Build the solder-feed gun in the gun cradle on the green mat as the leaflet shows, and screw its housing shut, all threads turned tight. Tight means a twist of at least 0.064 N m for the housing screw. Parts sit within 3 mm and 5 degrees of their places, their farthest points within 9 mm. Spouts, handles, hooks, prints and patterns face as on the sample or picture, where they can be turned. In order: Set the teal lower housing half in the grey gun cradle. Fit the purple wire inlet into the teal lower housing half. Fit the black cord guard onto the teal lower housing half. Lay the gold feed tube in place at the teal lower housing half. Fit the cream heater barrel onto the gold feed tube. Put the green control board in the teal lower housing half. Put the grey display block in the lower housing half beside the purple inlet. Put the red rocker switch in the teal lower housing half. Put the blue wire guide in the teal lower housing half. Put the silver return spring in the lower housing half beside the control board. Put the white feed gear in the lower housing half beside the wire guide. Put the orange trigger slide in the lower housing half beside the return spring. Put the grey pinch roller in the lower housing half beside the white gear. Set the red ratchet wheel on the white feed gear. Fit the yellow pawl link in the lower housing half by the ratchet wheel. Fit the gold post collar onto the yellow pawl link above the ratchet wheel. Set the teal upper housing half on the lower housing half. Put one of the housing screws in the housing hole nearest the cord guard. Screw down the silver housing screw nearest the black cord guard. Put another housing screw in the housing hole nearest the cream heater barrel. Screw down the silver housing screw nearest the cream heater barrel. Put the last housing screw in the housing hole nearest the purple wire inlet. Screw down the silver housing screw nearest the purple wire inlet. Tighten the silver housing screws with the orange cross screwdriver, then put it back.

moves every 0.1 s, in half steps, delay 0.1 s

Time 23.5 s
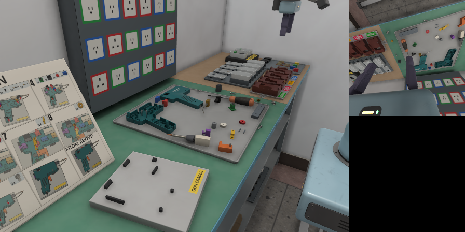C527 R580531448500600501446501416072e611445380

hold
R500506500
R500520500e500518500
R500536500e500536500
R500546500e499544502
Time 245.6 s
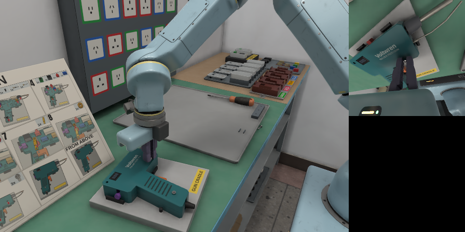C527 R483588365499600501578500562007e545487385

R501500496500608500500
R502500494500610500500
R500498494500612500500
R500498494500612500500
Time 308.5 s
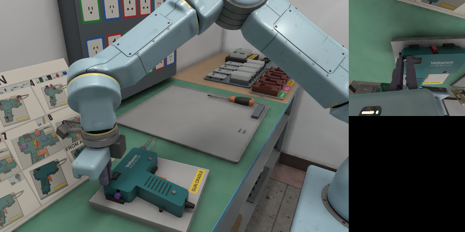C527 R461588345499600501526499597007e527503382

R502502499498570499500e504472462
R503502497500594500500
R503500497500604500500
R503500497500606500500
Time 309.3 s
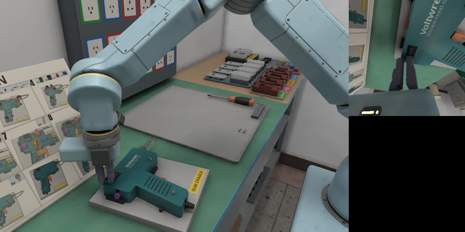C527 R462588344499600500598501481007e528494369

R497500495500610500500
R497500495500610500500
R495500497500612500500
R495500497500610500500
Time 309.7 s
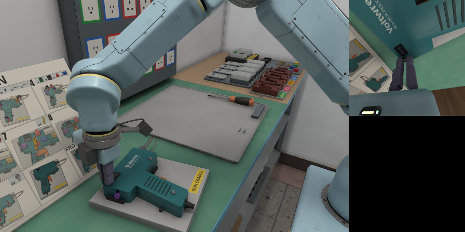C527 R462588344499600500553501415007e528492361

R494500498500612500500
R494500498502614501500
R494500500500612500500
R493500502500610500500
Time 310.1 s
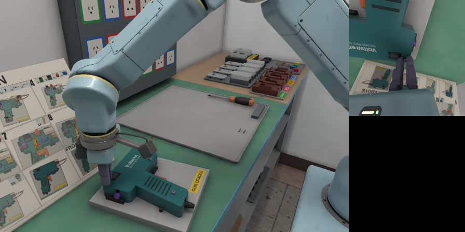C527 R461588343499600500472500404007e528490353

R493500502500612500500
R493500504500614500500
R495500505500612500500
R497502505502614501500
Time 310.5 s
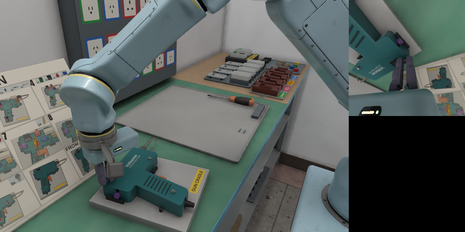C527 R461588343500600500410500457007e528490345

R497502505502612501500
R498502506500614500500
R498500506499614502500
R500500506499612502500e500504469
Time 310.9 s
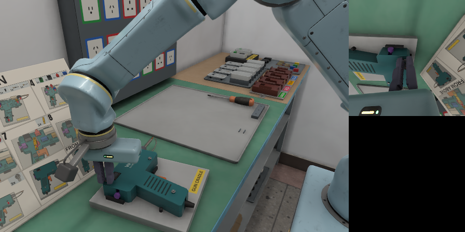C527 R461588344499600501408499539007e527491336

R500500506500614500500
R503502505500614500500
R503502503500612500500
R503500503500612500500
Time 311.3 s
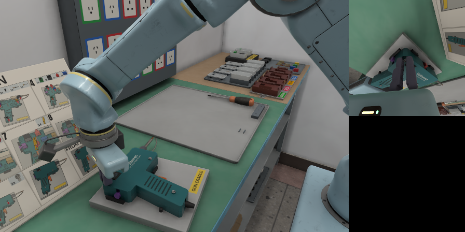C527 R461588345499600500457499591007e527492328

R504500501500598500500
R502500501500570500500
R502500501500538500500
R500500500500514500500
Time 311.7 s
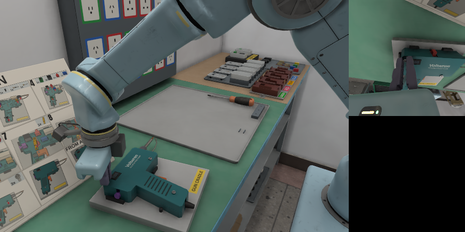C527 R461588345500600500510500599007e527494322

R500500500500504500500
hold
R500500500500500500510
R500500500500500500507
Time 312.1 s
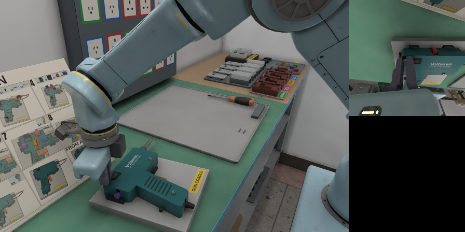C527 R461588345500600500512500599013e527495322

hold
hold
R500500500500498500500
R499498502500470500500
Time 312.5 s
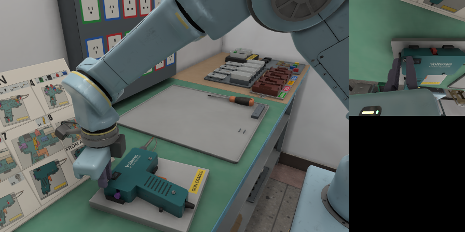C527 R461588345500600500512500599014e527495322

R497496503500426500500
R495496503500398500500
R494498500500390500500
R494498498500388500500
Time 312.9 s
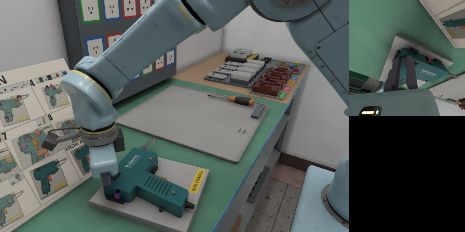C527 R460587345499600500440499580014e527492329

R495500497500388500500
R495500495500388500500
R498500493500390500500
R500500494500390500500
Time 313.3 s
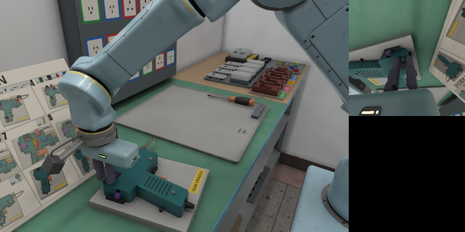C527 R460587344499600500400499509014e527491338

R500500494501390498500
R502500494501388498500
R504500493500390500500e502498540
R505500495500390500500e504498540
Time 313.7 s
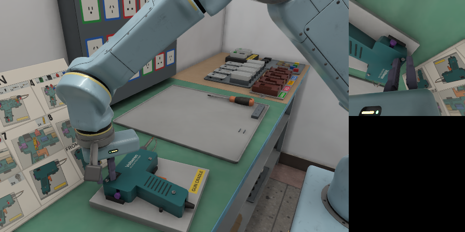C527 R460587343499600500419500441014e528490346

R505500497500388500500
R505502497500388500500
R505500497500388500500
R506500500500390500500
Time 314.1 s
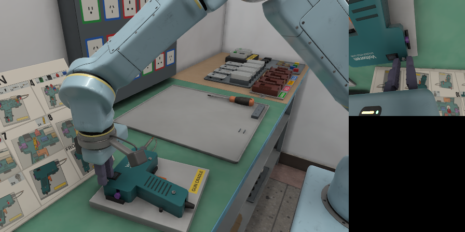C527 R461587342499600500501500400014e528491353

R508500500500390500500
R508500502500388500500
R505500503502390501500
R505500505502388501500
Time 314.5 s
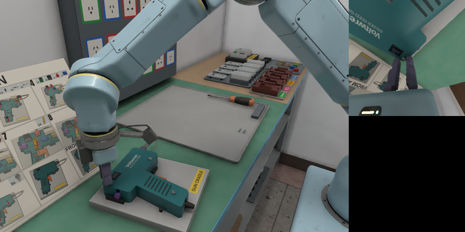C527 R462587343499600501566501425014e529491361

R503500505500388500500
R502500507498390499500
R502500507500390500500
R500500506500392500500
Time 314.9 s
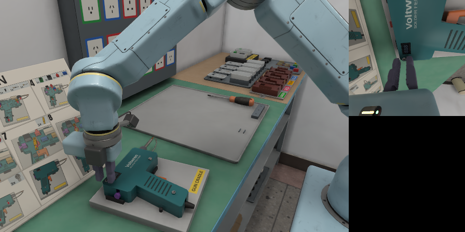C527 R463587344499600501600501498014e529493368

R498500506500394500500
R496502507500394500500
R497500505500394500500
R495502503501394498500e492532547
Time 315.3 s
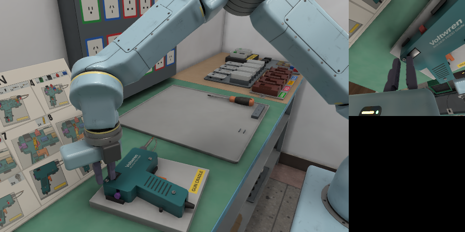C527 R462587346499600501571500570014e529497375

R496502501501392498500e488554569
R493502502500406500500e490558568
R496500501500450500500
R498500499500484500500
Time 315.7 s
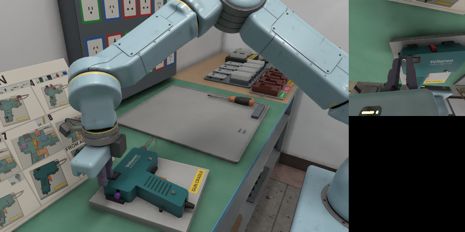C527 R461587346499600501517499599014e527506386

R501500498
hold
R501500498
R499502496
R499504496500500500486
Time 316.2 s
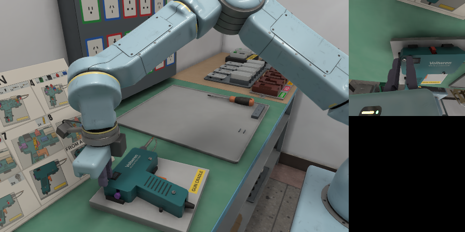C527 R461588346499600501516499599014e526506386

hold
hold
hold
hold
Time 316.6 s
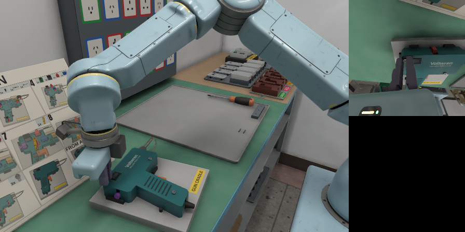C527 R461588345499600501516499599007e526506386

hold
R500500500500508500500
R502500501500526500500e501502504
R502500499500548500500e503488490
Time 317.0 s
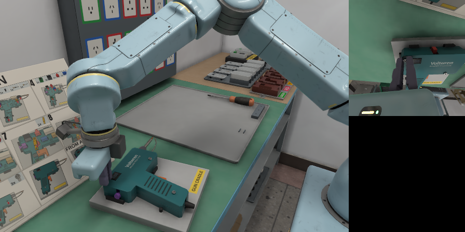C527 R461588345499600501521499598007e526506386

R502502499500576500500e506460454
R502502499500596500500e509448436
R502500499500604500500
R501500496500604500500
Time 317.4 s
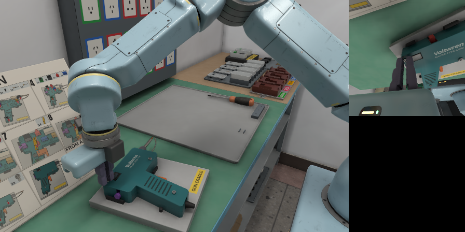C527 R462588345499600501578500562007e528498376

R501500496500606500500
R499500496500606500500
R499500496500608500500
R499500496502610501500
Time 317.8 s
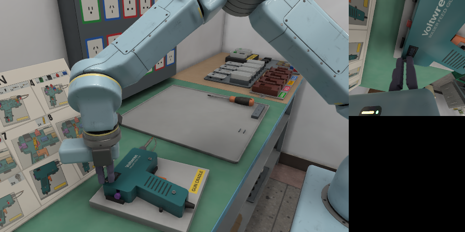C527 R462588344499600500600501497007e528495370

R497500495502608501500
R497500495500610500500
R495500497500608500500
R495500497500610500500
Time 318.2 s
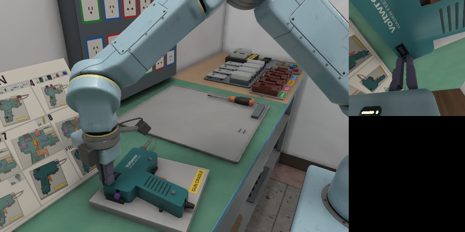C527 R462588344499600501558501419007e528492362

R494500498500612500500
R492500498500612500500
R492500500500616500500e498498468
R493500502502614501500e497498470
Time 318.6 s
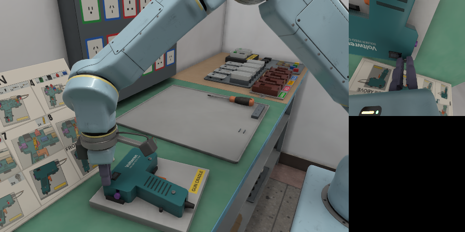C527 R462588343500600500488500401007e528491355

R493500502501614502500
R493500504499612502500
R495500505500614500500
R497500505500614500500
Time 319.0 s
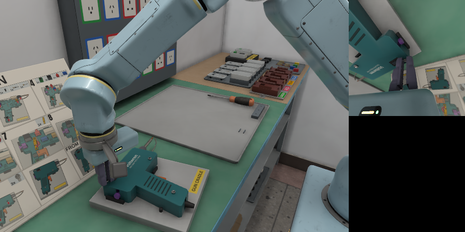C527 R461588343500600500412500453007e527490347

R497500505502614501500
R498500506500616500500
R498500506500616500500
R500500506499614502500
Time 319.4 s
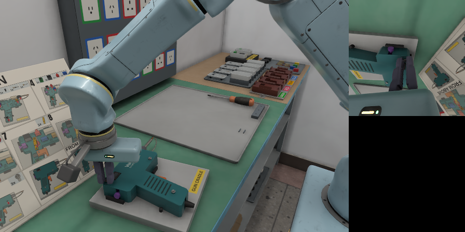C527 R461588344500600500403500525007e527491339

R501500504499598502500
R499500502500570500500
R499500502500544500500
R499500502500526500500
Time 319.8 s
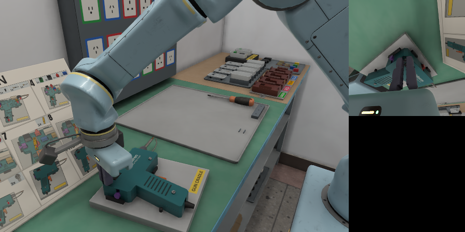C527 R461588344500600500437500577007e527491333

R499500502500512500500
R499500502502504501500
hold
hold
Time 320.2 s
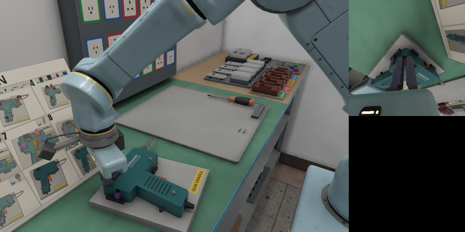C527 R461588344499600500444499583006e527491332

R499500502500516500500
R499500502500532500500
R500500500500530500500
R500500500500520500500
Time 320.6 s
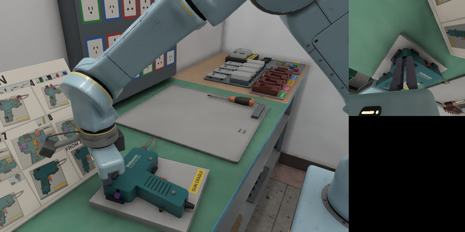C527 R461588345499600500456500590006e527492330

hold
hold
R499500502502512501500e501500502
R501500502500522500500
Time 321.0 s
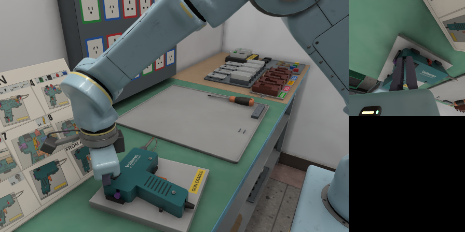C527 R461588345499600500463500593006e527492330

R502500501500522500500
R502500501500516500500
R500500500500508500500
hold
